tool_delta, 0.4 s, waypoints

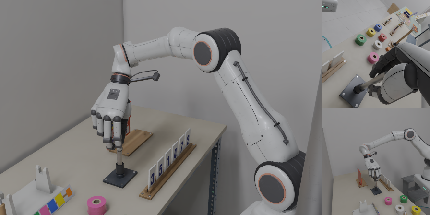R -137 633 1128, -2 100 1, -28 0 -96, 17, tips 21 46 176, 33 86 178, 8 84 178, -14 57 94, -31 55 85. Base. Camera 771, 0 41 91, 100 -1 0

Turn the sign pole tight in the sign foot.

R501500501500502495488t500504500i500492500m501492500r500500500l500500500 B500500500
